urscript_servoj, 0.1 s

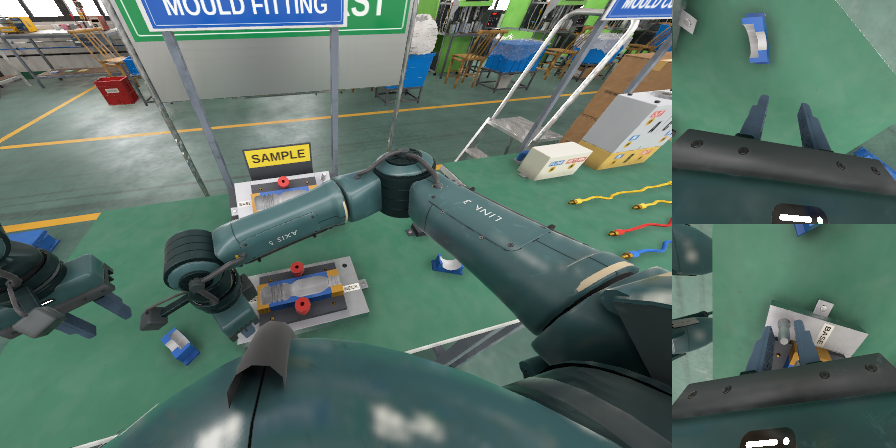R joints 82 -5 -98 97 -99 84 162, 309 114 56, 0 0 -100, 86 50 0, 27. L joints 110 78 -116 128 -90 82 -107, 342 319 116, 0 -1 -100, -41 91 -1, 39. Torso joints 417. Base. Head -14 46. Camera 108 -19 497, 68 -17 -72, -24 -97 0
servoj([1.4367, -0.0867, -1.7054, 1.6874, -1.7205, 1.4620, 2.8339]) # right
rq_move(193) # right
servoj([1.9265, 1.3695, -2.0256, 2.2263, -1.5781, 1.4375, -1.8741]) # left
rq_move(165) # left
set_torso([0.417])
set_base([0.000, 0.000, 0.0000])
set_head([-0.2417, 0.7982])

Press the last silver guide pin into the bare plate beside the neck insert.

servoj([1.4784, -0.0687, -1.6612, 1.7111, -1.6722, 1.5049, 2.8303]) # right
rq_move(167) # right
servoj([1.9263, 1.3686, -2.0256, 2.2264, -1.5784, 1.4373, -1.8732]) # left
set_base([0.000, 0.000, -0.0002])
